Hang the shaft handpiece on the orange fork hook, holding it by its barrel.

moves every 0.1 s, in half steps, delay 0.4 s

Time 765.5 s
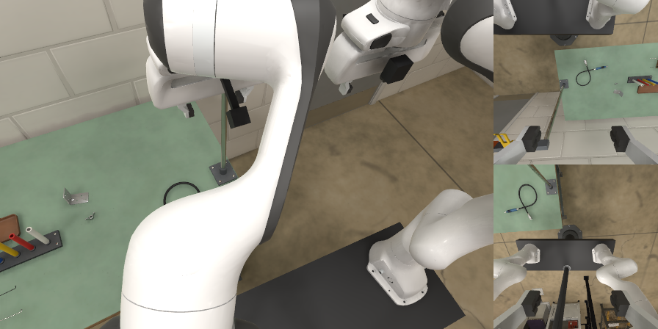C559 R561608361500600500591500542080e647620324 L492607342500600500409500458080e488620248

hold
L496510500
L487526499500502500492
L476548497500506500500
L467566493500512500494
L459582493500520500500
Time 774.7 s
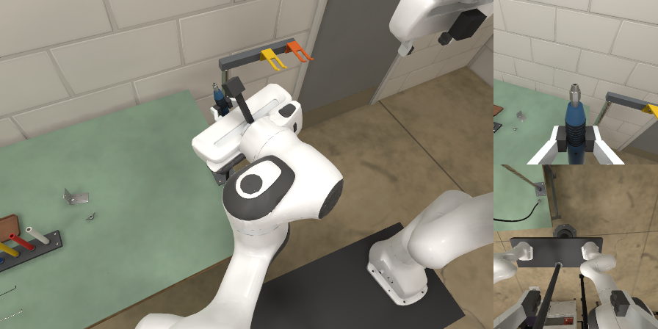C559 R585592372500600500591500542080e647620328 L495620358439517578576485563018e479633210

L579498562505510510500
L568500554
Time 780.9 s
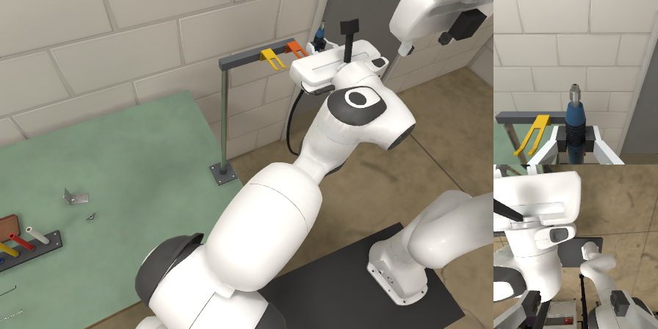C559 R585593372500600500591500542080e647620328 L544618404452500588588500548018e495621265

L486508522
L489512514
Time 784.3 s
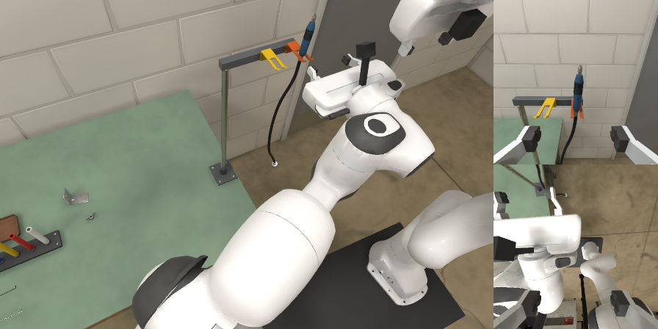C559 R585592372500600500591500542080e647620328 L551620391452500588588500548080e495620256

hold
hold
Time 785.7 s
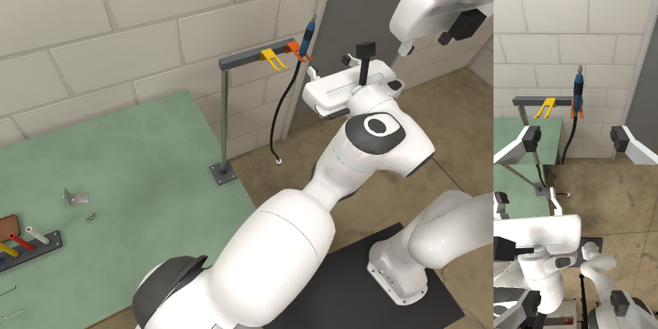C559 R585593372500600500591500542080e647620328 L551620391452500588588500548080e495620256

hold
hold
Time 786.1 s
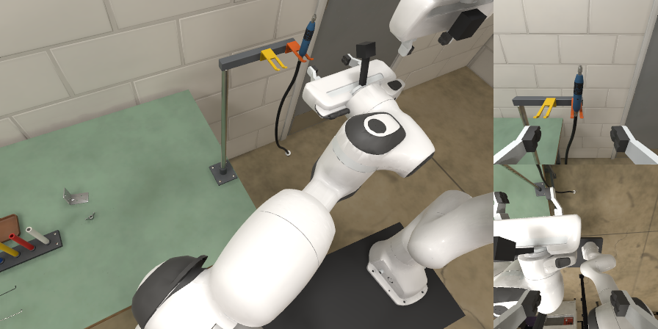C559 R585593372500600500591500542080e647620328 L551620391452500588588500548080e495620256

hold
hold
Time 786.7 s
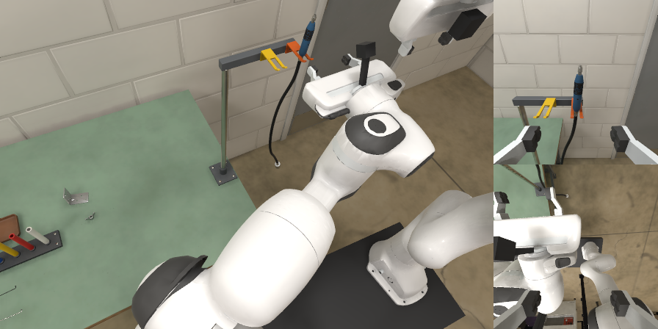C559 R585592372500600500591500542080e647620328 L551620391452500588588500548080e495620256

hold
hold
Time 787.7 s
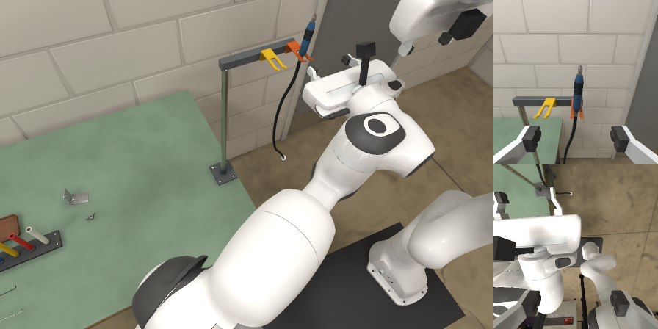C559 R585592372500600500591500542080e647620328 L551620391452500588588500548080e495620256

hold
hold
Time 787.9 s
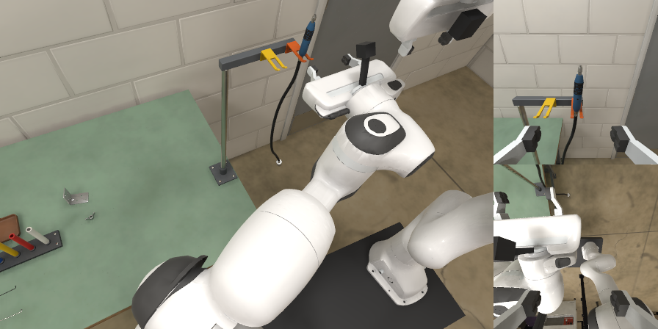C559 R585592372500600500591500542080e647620328 L551620391452500588588500548080e495620256

done
